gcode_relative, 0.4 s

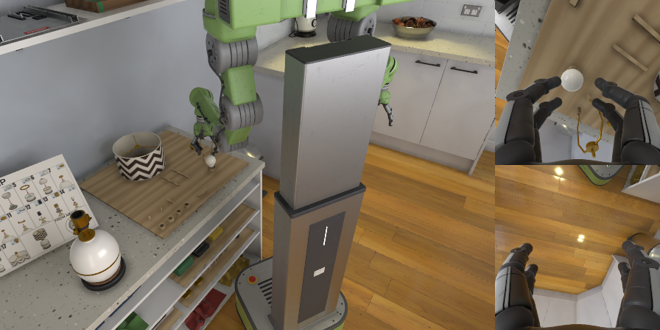R 233 -543 938, 0 0 -100, 71 71 0, 126, tips 18 -74 147, 18 74 147, -18 74 147, -18 -74 147. L 435 194 875, 0 1 -100, 50 86 1, 48, tips 18 32 147, 18 -32 147, -18 -32 147, -18 32 147. Base. Camera -762 535 1734, 72 -32 -61, -42 -90 -3

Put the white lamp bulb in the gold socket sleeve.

T2 G91 G1 X-5.1 Y-6.3 Z-5.4 A0.0 B0.0 C0.0 S48.1
